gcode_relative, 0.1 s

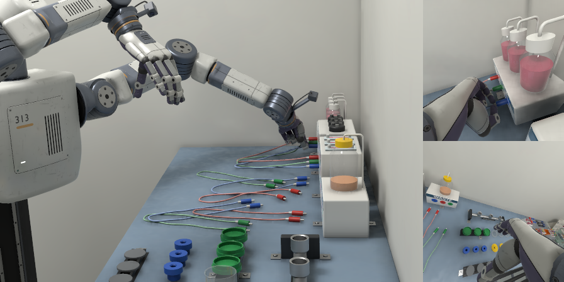R 444 77 345, 0 0 -100, 100 0 0, 96, tips 15 -12 123, 21 106 124, 4 106 125, -13 107 122, -28 104 102. L 336 834 32, 28 28 -92, 60 -80 -6, 0, tips 17 -36 106, 19 -55 107, 7 -43 67, -10 -42 59, -22 -40 54. Base. Camera 1456 -972 614, -62 74 -25, 78 63 -5

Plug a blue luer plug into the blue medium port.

T2 G91 G1 X0.0 Y0.0 Z0.0 A0.0 B0.0 C0.0 S5.8
T2 M100 (middle) 0.0 -0.2 1.3
